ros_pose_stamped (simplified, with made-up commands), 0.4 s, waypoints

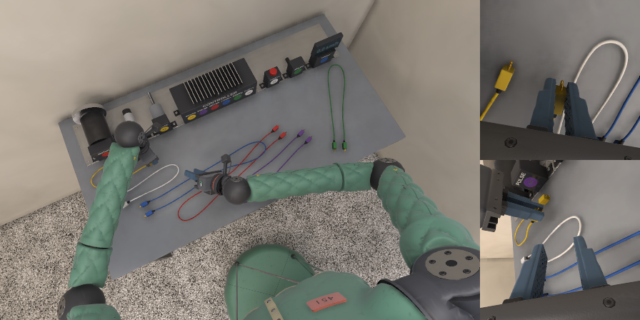R 609 89 99, 69 50 -52, -2 -71 -70, 31. L 734 200 50, -13 -3 -99, -97 -20 14, 12. Base. Camera 317 57 1141, 24 -13 -96, -45 -89 1
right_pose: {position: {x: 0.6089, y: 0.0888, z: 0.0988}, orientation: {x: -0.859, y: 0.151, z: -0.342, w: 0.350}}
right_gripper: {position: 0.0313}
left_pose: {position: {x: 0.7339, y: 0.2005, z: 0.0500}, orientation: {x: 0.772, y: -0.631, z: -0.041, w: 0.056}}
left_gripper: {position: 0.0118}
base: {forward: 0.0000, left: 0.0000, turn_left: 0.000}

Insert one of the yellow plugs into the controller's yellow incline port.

right_pose: {position: {x: 0.6089, y: 0.0888, z: 0.0988}, orientation: {x: -0.859, y: 0.150, z: -0.343, w: 0.350}}
left_pose: {position: {x: 0.7126, y: 0.1736, z: 0.0595}, orientation: {x: 0.877, y: -0.449, z: -0.078, w: 0.153}}
left_gripper: {position: 0.0000}
base: {forward: 0.0000, left: 0.0001, turn_left: 0.000}
